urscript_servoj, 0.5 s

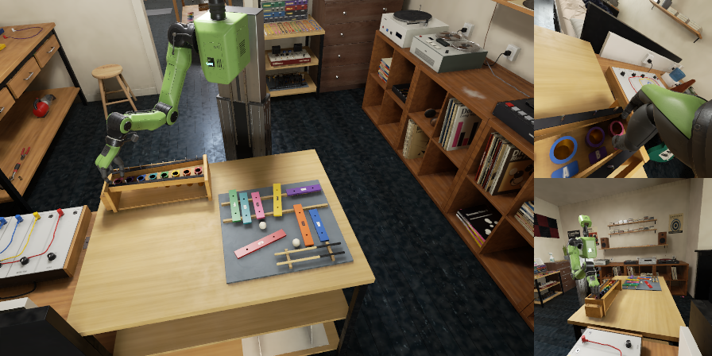R joints 25 11 95 -83 16, 602 -250 133, 0 0 -100, 96 -29 0, 23, tips 15 20 124, 15 73 125, 7 44 69, -10 40 62. Torso joints 764. Base. Camera 1278 668 981, -68 -27 -68, -34 94 -3
servoj([0.4287, 0.1835, 1.6498, -1.4563, 0.2760])
rq_move(193)
set_thumb([0.015, 0.020, 0.124])
set_index([0.015, 0.073, 0.125])
set_middle([0.007, 0.044, 0.069])
set_ring([-0.010, 0.040, 0.062])
set_torso([0.764])
set_base([0.000, 0.000, 0.0000])

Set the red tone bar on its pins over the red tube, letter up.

servoj([0.4793, 0.1901, 1.7063, -1.5620, 0.2749])
rq_move(197)
set_thumb([0.015, 0.021, 0.125])
set_index([0.015, 0.072, 0.125])
set_middle([0.007, 0.043, 0.074])
set_ring([-0.010, 0.040, 0.065])
set_base([0.000, 0.000, -0.0002])
